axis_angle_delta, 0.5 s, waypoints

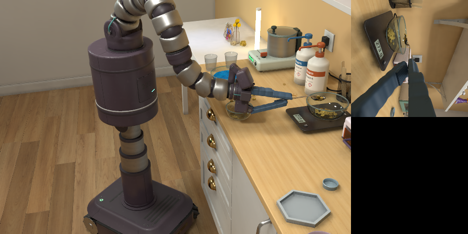R 785 3 118, 89 44 -12, 4 19 98, 3. Camera 1255 -1300 831, -52 69 -50, 82 57 -5

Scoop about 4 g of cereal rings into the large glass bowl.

position: 3.7 1.5 2.1; rotation: -0.81 -0.49 0.30 44.6; gripper: 0.0
